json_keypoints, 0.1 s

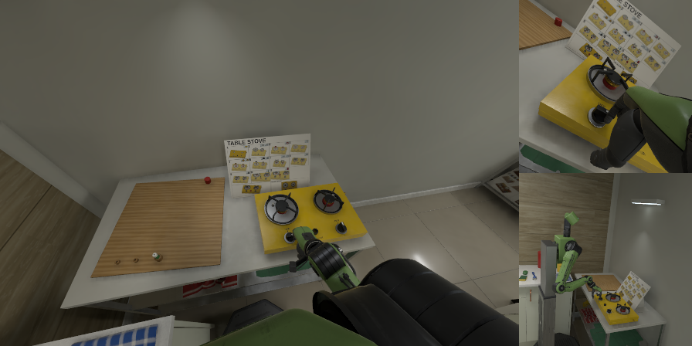R 300 -231 946, 0 0 -100, 98 -21 0, 33, tips 15 14 125, 15 80 126, 6 44 74, -10 40 66. Base. Head -18 48. Camera 124 -25 1614, 64 -21 -74, -31 -95 0
{"arm": {"points": [299.9, -231.4, 1066.4, 274.2, -225.5, 946.4, 325.9, -236.5, 946.4], "thumb": [15.3, 13.8, 124.7], "index": [15.3, 79.5, 125.7], "middle": [5.7, 43.6, 73.9], "ring": [-9.8, 40.3, 65.5]}, "base": [0.0, 0.0, 0.000], "head": [-0.315, 0.838]}

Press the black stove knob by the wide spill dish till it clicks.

{"arm": {"points": [308.7, -236.6, 1066.3, 283.1, -230.0, 946.3, 334.7, -242.4, 946.3], "thumb": [15.4, 13.5, 124.7], "index": [15.3, 79.9, 125.7], "middle": [5.7, 43.9, 73.2], "ring": [-9.8, 40.6, 64.9]}}
